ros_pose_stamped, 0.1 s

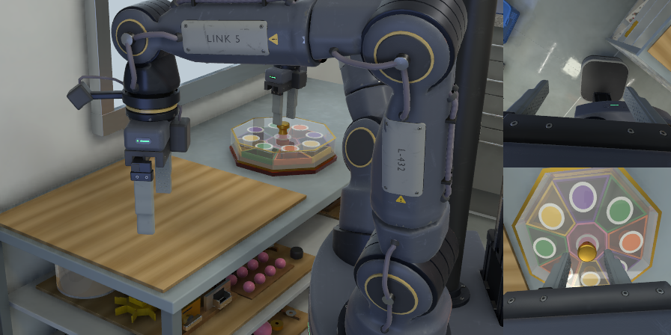R 246 -634 99, 1 0 -100, -50 -87 -1, 48. L 386 198 265, 0 0 -100, 0 -100 0, 110. Base. Camera 202 1103 705, 6 -92 -39, -100 -7 2
right_pose: {position: {x: 0.2460, y: -0.6343, z: 0.0986}, orientation: {x: -0.966, y: 0.259, z: -0.005, w: 0.003}}
right_gripper: {position: 0.0479}
left_pose: {position: {x: 0.3860, y: 0.1979, z: 0.2649}, orientation: {x: -1.000, y: 0.000, z: 0.001, w: 0.001}}
left_gripper: {position: 0.1100}
base: {forward: 0.0000, left: 0.0000, turn_left: 0.000}

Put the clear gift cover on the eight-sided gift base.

right_pose: {position: {x: 0.2299, y: -0.6248, z: 0.1338}, orientation: {x: -0.966, y: 0.259, z: -0.005, w: 0.003}}
left_pose: {position: {x: 0.3855, y: 0.1983, z: 0.2651}, orientation: {x: -1.000, y: 0.000, z: 0.000, w: 0.000}}
base: {forward: 0.0000, left: -0.0001, turn_left: 0.000}
